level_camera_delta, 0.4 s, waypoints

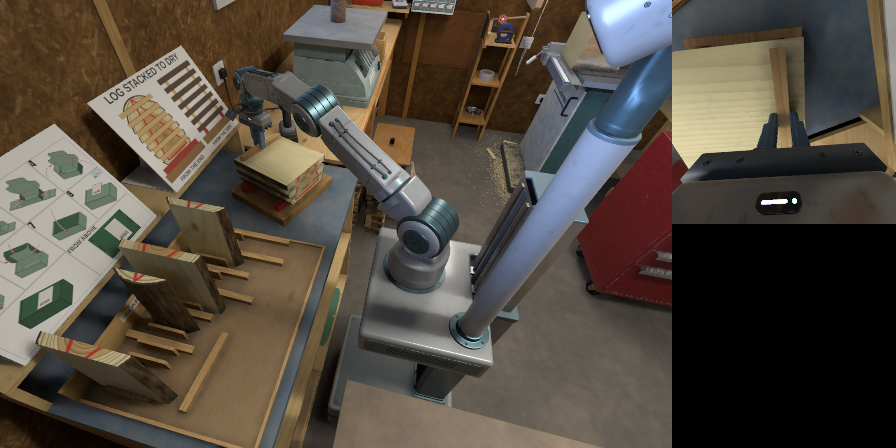R -260 657 996, 1 100 -1, -82 1 57, 17. Base. Camera 844, 1 73 68, 100 -2 0

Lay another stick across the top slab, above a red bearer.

R500503500499500501517 B500500500
